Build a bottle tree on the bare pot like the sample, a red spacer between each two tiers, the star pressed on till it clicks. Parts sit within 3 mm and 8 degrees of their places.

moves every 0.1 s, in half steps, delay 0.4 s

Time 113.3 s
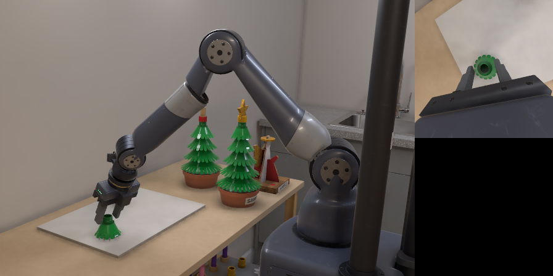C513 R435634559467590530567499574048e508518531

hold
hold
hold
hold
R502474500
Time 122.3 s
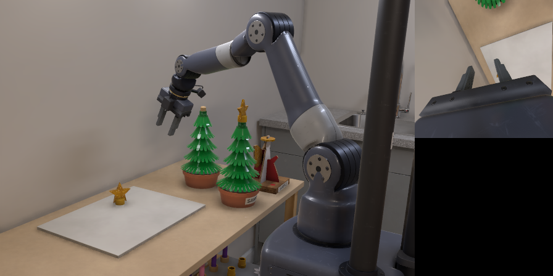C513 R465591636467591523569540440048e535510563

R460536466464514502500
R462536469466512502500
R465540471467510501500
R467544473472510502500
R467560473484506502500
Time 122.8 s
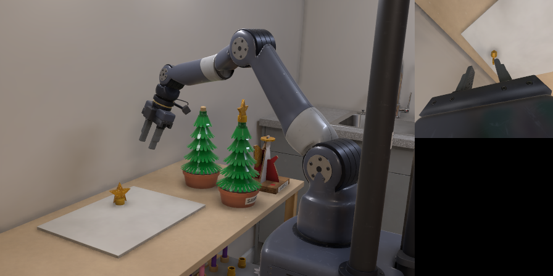C513 R452602626465593496559519421048e526522571

R467570473494502501500
R475564479
R487544489
R495526495
R497514497
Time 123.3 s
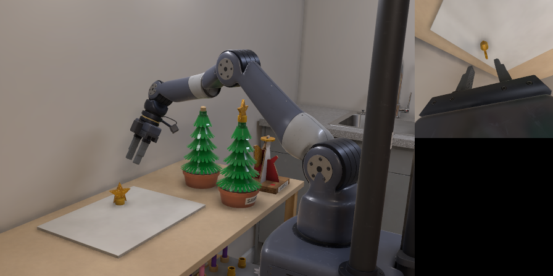C513 R441616619463590477552500415048e518535576

hold
R502500500
hold
hold
R499516494
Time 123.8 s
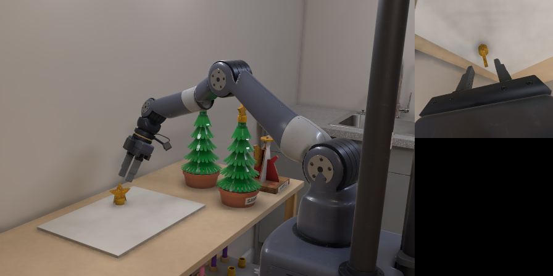C513 R438625617462590477552500415048e515539576

R495534489
R493546487
R492548490
R490548490
R488544490
R490534494
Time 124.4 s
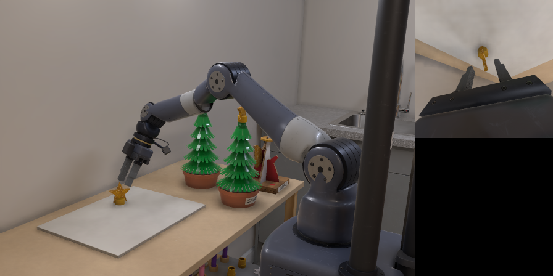C513 R437630616462590477552500415048e513542576

R495522495
R500510498
hold
hold
R502496500500500500460
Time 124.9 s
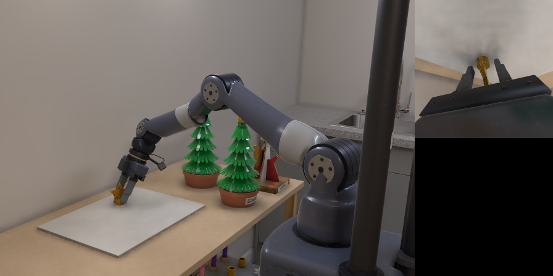C513 R434642614462590477552500415048e510549577

R502498500500500500460
R502498500500500500460
R502498500500500500462
hold
hold
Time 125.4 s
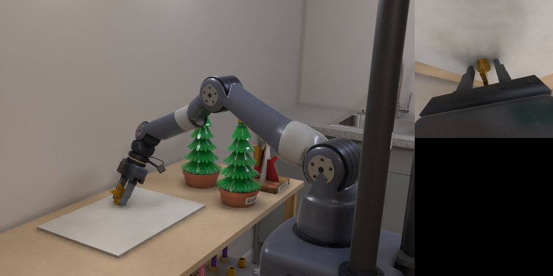C513 R434643613462590477552500415038e510550577

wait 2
R502476498
R502450500
R504422501
R507406505
R515400513500504500500
R523412519500508500500
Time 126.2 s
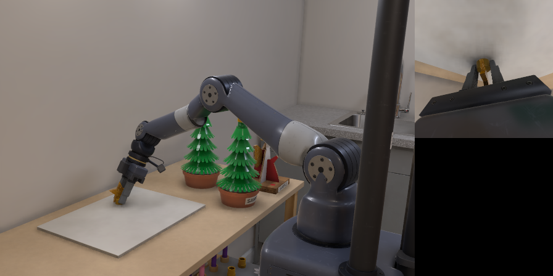C513 R434640613462590477552500415029e511546576

R521438520500520500500
R516460517500532500500
R518472515500538500500
R520474516500538500500
R521474520500538500500
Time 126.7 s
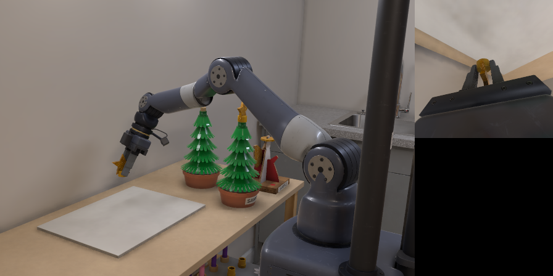C513 R437616617461590479548500412029e517533573

R524472523500538500500
R526472523500538500500
R528472524500538500500
R528474524500536500500
R528474526502536500500
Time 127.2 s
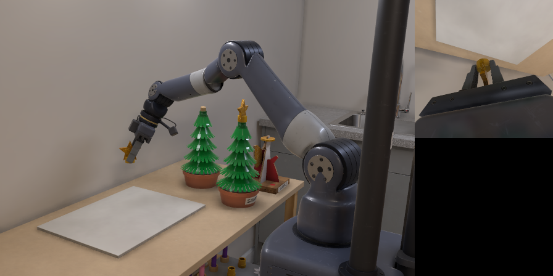C513 R442609621456590494514500401029e523523570

R530474526502538500500
R530472526500538500500
R528472526500538500500
R528472526500538500500
R530474524500538500500
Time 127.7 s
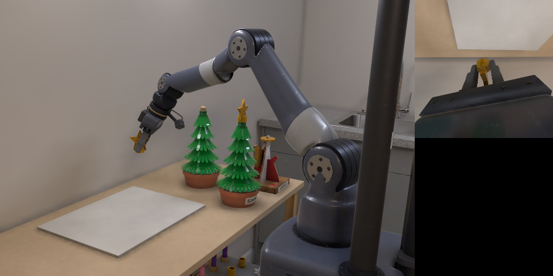C513 R449602628457590510479500402029e529516566

R530474524500538500500
R528472524500538500500
R528474524500538500500
R528474526500538500500
R530472526500538500500
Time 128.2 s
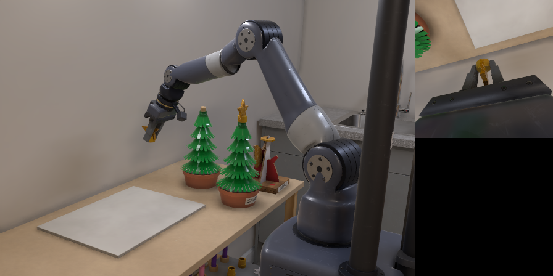C513 R457595635463590524445500417029e533512563

R530472526500538500500
R530474524500538500500
R530474524502538500500
R530476524500538498500
R530474524500538498500
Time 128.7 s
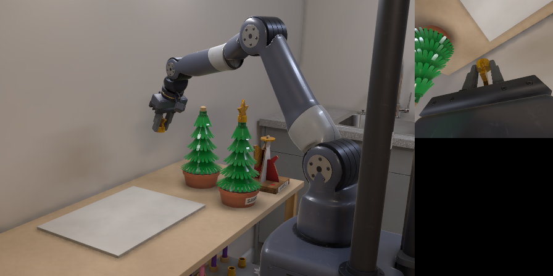C513 R465588642474590536419500441029e535510562

R530474526500538500500
R530474526500538500500
R530474524500538500500
R530474524502538500500
R530474524502538500500
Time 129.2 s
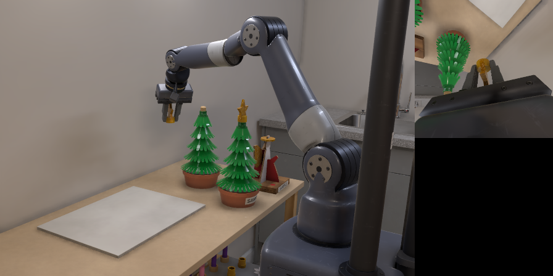C513 R473582649489590543403500474029e534510563

R528476523500536500500
R528476523500538500500
R527480521500538500500
R525482521500536500500
R528482524500534500500
